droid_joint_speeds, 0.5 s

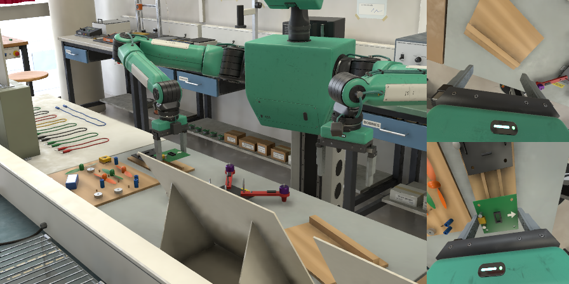R joints 112 60 -119 130 -88 75 -8, 435 -267 63, 0 0 -100, -97 25 0, 87. L joints 105 63 -97 102 98 -95 -143, 564 383 172, 0 0 -100, -3 -100 0, 110. Torso joints 594. Base. Camera 1688 824 680, -76 -56 -33, -58 81 -4

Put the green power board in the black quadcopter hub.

[0.05, -0.63, 0.20, -0.28, 0.32, -0.01, 0.28, 0.30, 0.01, 0.00, 0.00, 0.00, 0.00, -0.01, 0.00, 0.00, -0.003, 0.000, 0.000, 0.000]
